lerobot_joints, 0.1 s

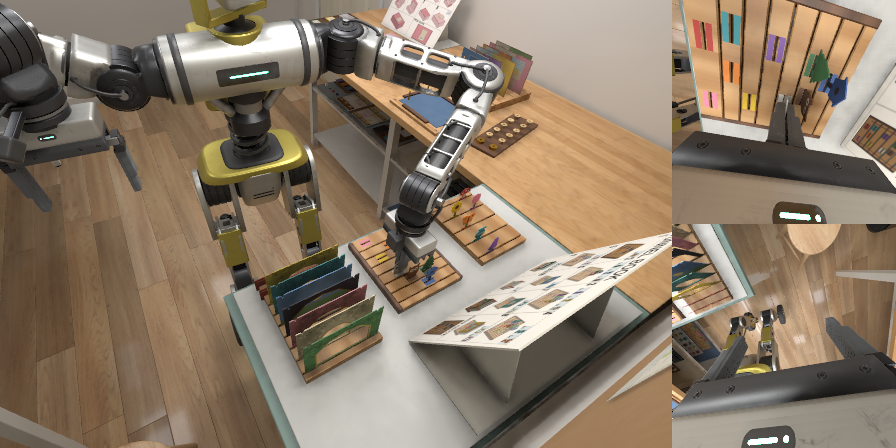R joints -6 119 30 126 -54 90 -135, 298 -286 340, 0 0 -100, 0 -100 0, 110. L joints 80 51 -101 106 79 -74 -25, 414 219 60, 0 0 -100, 99 13 0, 1. Torso joints 435. Base. Camera 795 -110 700, -62 27 -73, 38 92 2
{"right_j1.pos": -5.9, "right_j2.pos": 118.8, "right_j3.pos": 29.5, "right_j4.pos": 126.0, "right_j5.pos": -54.0, "right_j6.pos": 89.6, "right_j7.pos": -134.9, "right_grip.pos": 100, "left_j1.pos": 80.2, "left_j2.pos": 50.9, "left_j3.pos": -100.8, "left_j4.pos": 106.1, "left_j5.pos": 78.8, "left_j6.pos": -74.2, "left_j7.pos": -25.2, "left_grip.pos": 1, "t1.pos": 435.3, "forward.pos": 0.0, "left.pos": 0.0, "turn_left.pos": 0.0}

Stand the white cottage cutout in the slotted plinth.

{"right_j1.pos": -5.9, "right_j2.pos": 118.8, "right_j3.pos": 29.5, "right_j4.pos": 126.0, "right_j5.pos": -54.0, "right_j6.pos": 89.6, "right_j7.pos": -134.9, "right_grip.pos": 100, "left_j1.pos": 79.6, "left_j2.pos": 50.7, "left_j3.pos": -101.0, "left_j4.pos": 105.8, "left_j5.pos": 78.3, "left_j6.pos": -73.7, "left_j7.pos": -25.2, "left_grip.pos": 0, "t1.pos": 435.3, "forward.pos": -0.2, "left.pos": 0.0, "turn_left.pos": 0.0}
